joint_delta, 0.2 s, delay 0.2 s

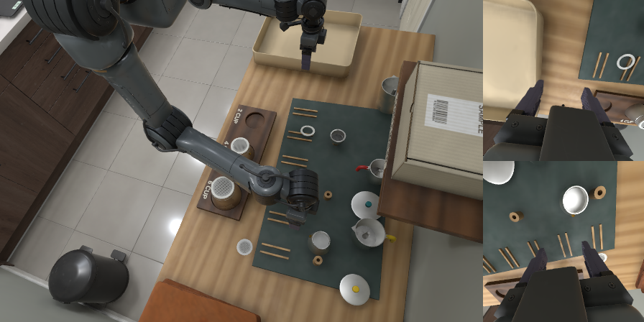R joints 0 0 13 90 -27 -90 14, 423 -294 131, 0 1 -100, 1 -100 -1, 70. L joints -20 2 -2 115 10 -94 -8, 313 250 168, 0 0 -100, -1 -100 0, 76. Torso joints 717. Base. Camera 454 -540 970, -26 38 -89, 93 34 -13

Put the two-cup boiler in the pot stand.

R635562475289530574482500 L499500501500500500499500 B500500500
